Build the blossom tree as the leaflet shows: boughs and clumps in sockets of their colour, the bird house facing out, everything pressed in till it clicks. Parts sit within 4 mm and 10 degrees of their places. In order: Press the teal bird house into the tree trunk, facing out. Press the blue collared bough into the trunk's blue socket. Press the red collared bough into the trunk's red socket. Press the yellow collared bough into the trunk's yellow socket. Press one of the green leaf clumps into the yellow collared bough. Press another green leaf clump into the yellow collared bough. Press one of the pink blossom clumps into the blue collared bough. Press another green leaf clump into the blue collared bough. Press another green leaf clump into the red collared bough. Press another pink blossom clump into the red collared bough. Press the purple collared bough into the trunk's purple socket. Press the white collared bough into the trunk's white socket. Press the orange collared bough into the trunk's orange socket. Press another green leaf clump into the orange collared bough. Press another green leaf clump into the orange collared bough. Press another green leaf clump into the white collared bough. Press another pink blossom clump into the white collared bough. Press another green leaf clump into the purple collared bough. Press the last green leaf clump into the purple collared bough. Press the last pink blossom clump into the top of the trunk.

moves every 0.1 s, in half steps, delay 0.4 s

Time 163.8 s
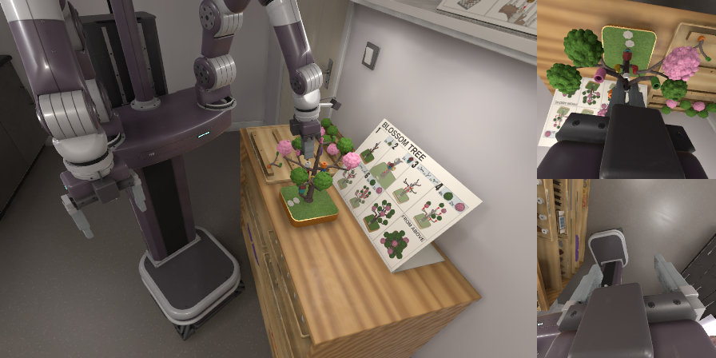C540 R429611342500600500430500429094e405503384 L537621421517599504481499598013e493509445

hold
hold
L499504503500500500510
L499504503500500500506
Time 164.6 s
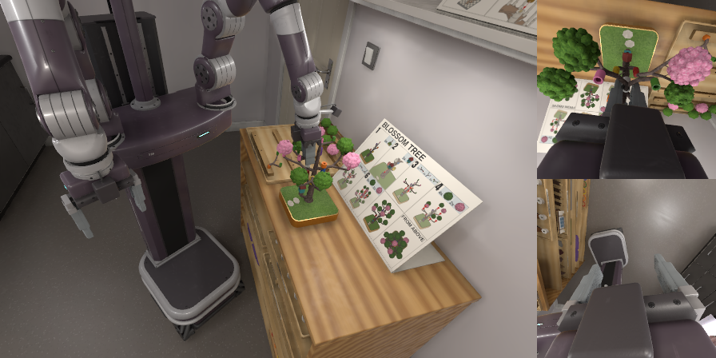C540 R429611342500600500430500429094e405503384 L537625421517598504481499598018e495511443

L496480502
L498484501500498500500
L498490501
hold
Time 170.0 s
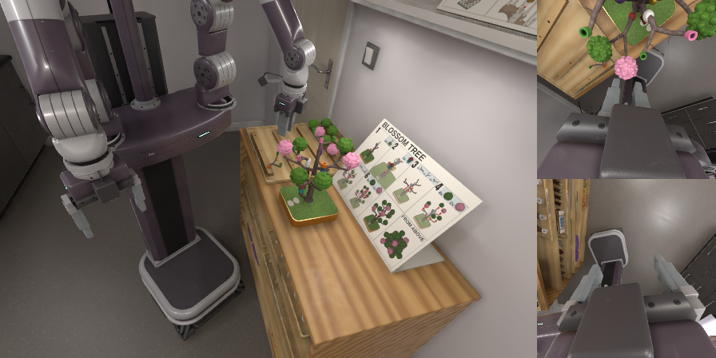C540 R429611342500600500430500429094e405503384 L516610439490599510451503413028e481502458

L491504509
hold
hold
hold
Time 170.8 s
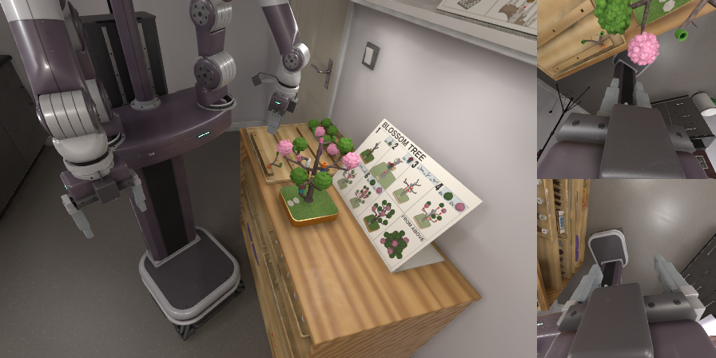C540 R429611342500600500430500429094e405503384 L509614446480598506466499406028e481502460

R501444502e499448503 L498446501e498446501
R498438501e496448506 L498440501e490448503
R498446501e497454504 L498446501e495452503
R498454501e500456500 L498452501e500454500
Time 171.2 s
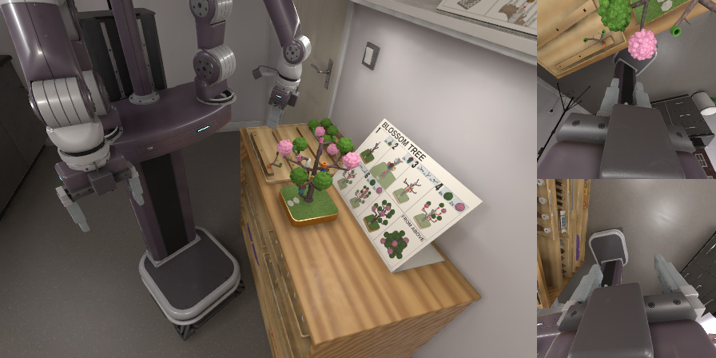C540 R429604342500600500430500429094e405495384 L509606446480598506466499406028e482494460

R498456501e502456499 L498456501e502456499
R498456501e502456499 L500458500e502458499
R500458500e502456499 L500458500e502458499
R500464500e504460494 L498464501e505460497
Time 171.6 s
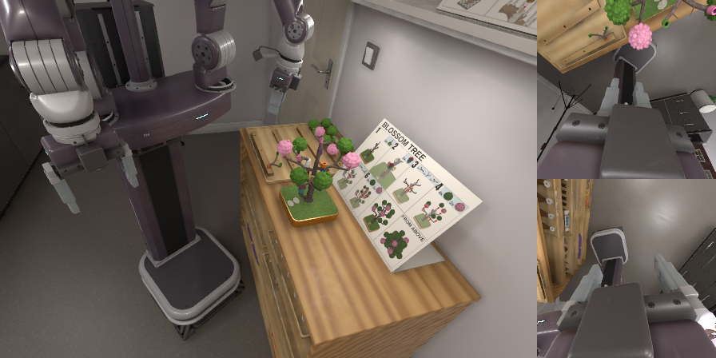C540 R429592342500600500430500429094e405484385 L509594446480598506466499406028e481483460

R499478503e505470493 L499478503e509470496
hold
hold
hold
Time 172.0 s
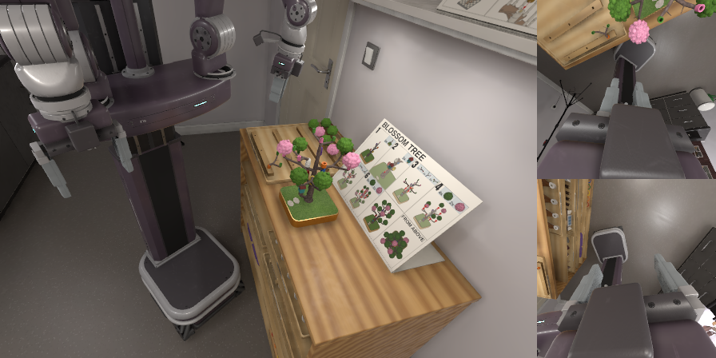C540 R429583342500600500430500429094e405475384 L509585446480598506466499406028e481474460

R498496501 L498496501
hold
B498501498
B491506489
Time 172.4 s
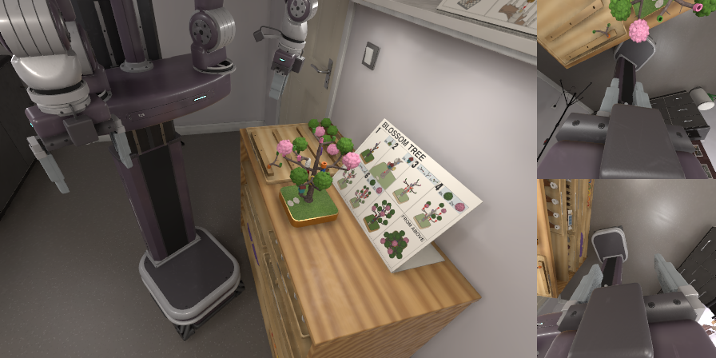C540 R429582342500600500430500429094e406473384 L509584446480598506466499406028e482472460

B479515475
B468523461
B460528451
B457530448
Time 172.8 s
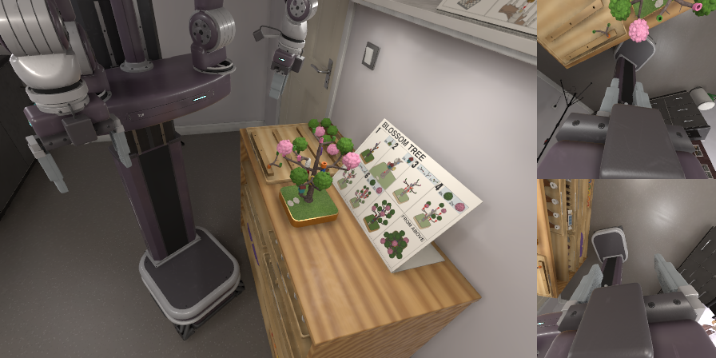C540 R428582342500600500429500429094e405473384 L509584446480598506466499406028e482472460

B458530449
B465525457
B475518469
B487509484
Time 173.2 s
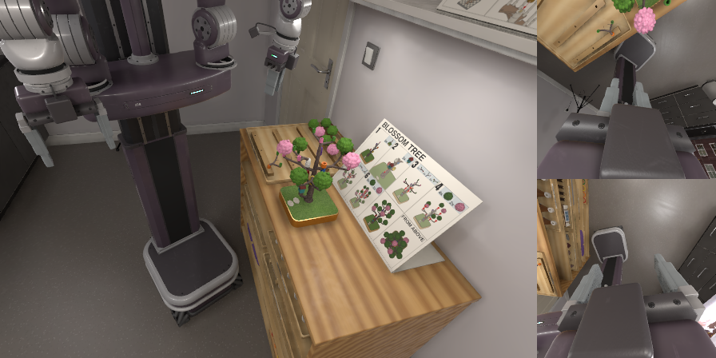C540 R410581364500600500420500441094e393473409 L504584455482598509452499412028e480472472

hold
hold
hold
hold
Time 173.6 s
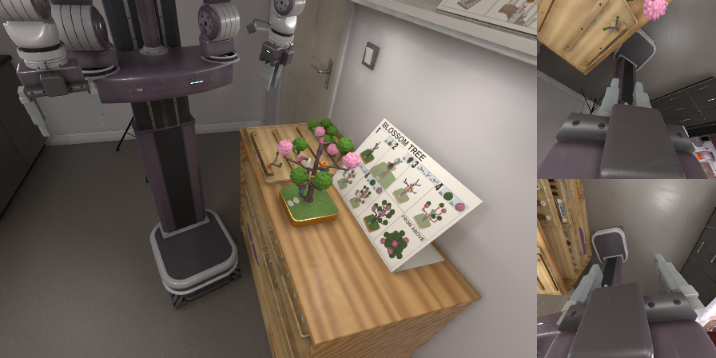C540 R400581380500600499414499449094e388473425 L504584461482598510444499417028e481472479

hold
hold
hold
hold
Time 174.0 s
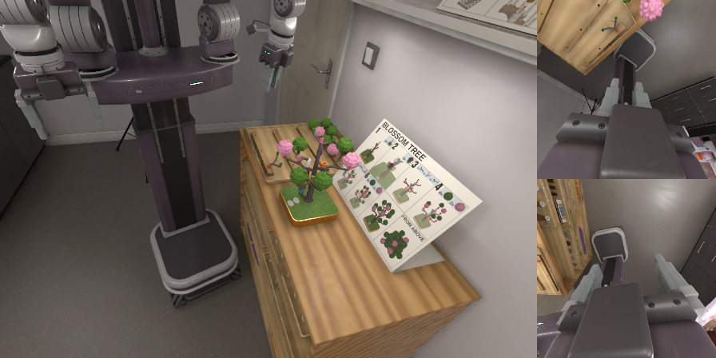C540 R400582378500600500414500449094e387473425 L503584459482598511444499417028e480472479

L517494498500492500500
L533496500501484502500
L532532498503476505500
L522574494503470507500
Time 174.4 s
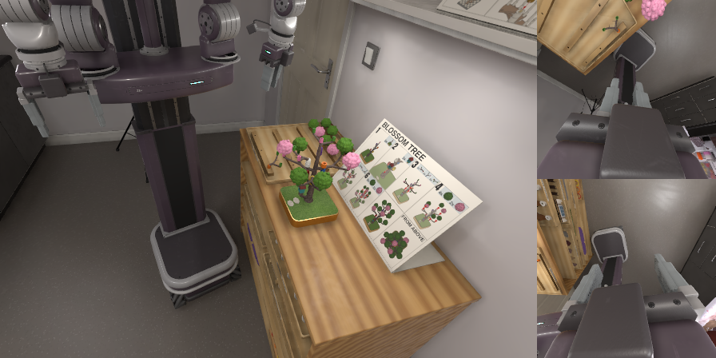C540 R400582379500600500414500449094e387473425 L503584459482598511444499417028e480472479

L505594496505468511500
L488596499505468511500
L481596502505468506500
L481596507504468503500
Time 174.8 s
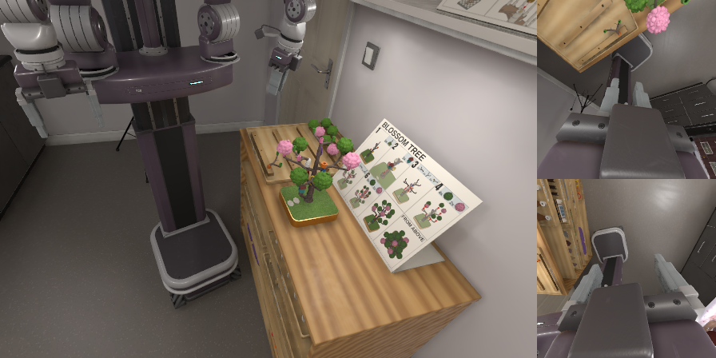C540 R400582379500600500414500449094e387473425 L509589459478597509457499410028e487475477

L486594511503466501500
L491590513503466496500
L496588515501466493500
L500586518499466489500
